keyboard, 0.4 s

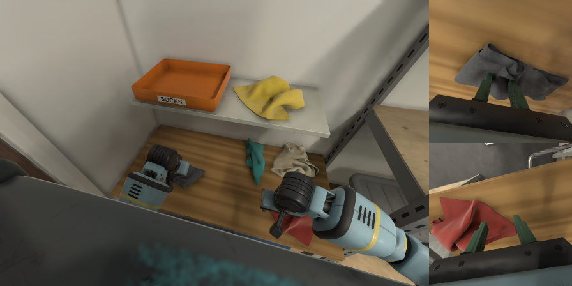R 198 572 225, 6 98 17, -97 1 26, 52. L -143 615 403, 8 94 34, -97 0 23, 32. Base. Head 15 47. Camera 1443, 0 73 68, 100 0 0

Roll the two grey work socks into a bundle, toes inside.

R> x1 L> d7 s11
